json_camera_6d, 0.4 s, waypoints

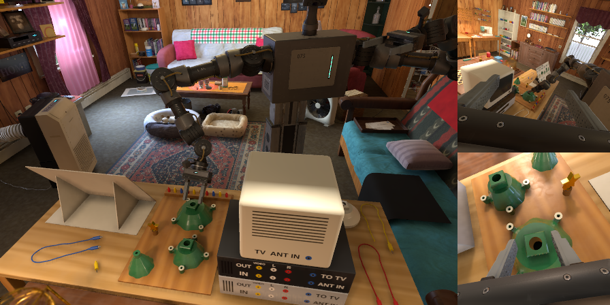R -145 187 1081, -19 98 -8, -94 -16 31, 58. L 498 -347 888, -94 30 -15, -29 -51 81, 110. Camera 1600, -3 -84 -54
{"right": {"position": [-0.145, 0.187, 1.081], "rotation": [-0.292, -0.133, -0.947, -0.937, -0.158, 0.311], "gripper": 0.058}, "left": {"position": [0.498, -0.347, 0.888], "rotation": [-0.165, -0.807, -0.566, -0.289, -0.509, 0.810], "gripper": 0.110}}

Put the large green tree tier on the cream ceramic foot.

{"right": {"position": [-0.145, 0.206, 1.090], "rotation": [-0.287, -0.132, -0.949, -0.937, -0.166, 0.307], "gripper": 0.058}, "left": {"position": [0.499, -0.347, 0.888], "rotation": [-0.165, -0.807, -0.567, -0.291, -0.509, 0.810], "gripper": 0.110}}
